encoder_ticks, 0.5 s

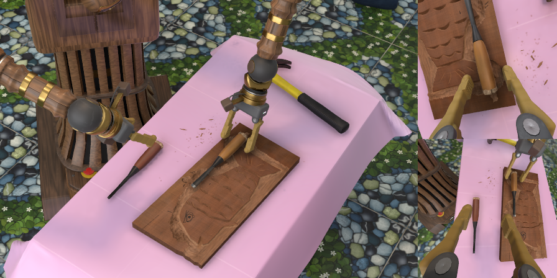R joints 92 12 69 71 142 60 -84, 455 61 169, -36 54 -76, 83 55 0, 60. L joints 118 42 6 111 -28 0 -59, 412 316 42, 25 -30 -92, -77 -64 0, 60. Torso joints 107. Camera 1546 -22 1386, -64 15 -75, 20 98 2
3098,2181,2834,2860,3661,2728,1087,60,3391,2528,2113,3307,1727,2053,1377,60,107

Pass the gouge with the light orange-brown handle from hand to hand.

3097,2181,2834,2859,3661,2728,1086,60,3389,2529,2115,3305,1727,2050,1378,3,107
